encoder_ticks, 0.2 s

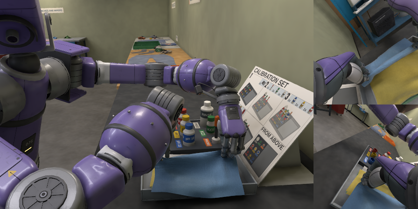R joints 102 18 -72 100 95 -74 -33, 409 94 97, 0 -1 -100, -33 94 0, 0, tips 14 44 124, 22 49 125, 7 54 127, -13 47 121. L joints 107 41 -70 76 98 -73 -40, 597 158 98, -2 7 -100, -33 94 7, 0, tips 13 -44 123, 22 -51 126, 7 -53 125, -13 -47 122. Torso joints 389. Base. Camera 590 -464 480, -28 89 -36, 96 29 -3
3206,2258,1233,3183,3129,1209,1673,0,14,44,124,22,49,125,7,54,127,-13,47,121,3261,2515,1251,2910,3167,1223,1590,0,13,-44,123,22,-51,126,7,-53,125,-13,-47,122,389,0,0,2048

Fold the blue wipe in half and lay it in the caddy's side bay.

3199,2235,1223,3175,3110,1221,1685,0,21,83,99,18,25,112,5,38,118,-13,47,121,3254,2531,1250,2915,3164,1213,1581,0,21,-82,99,18,-23,111,5,-42,119,-13,-48,122,389,0,0,2048
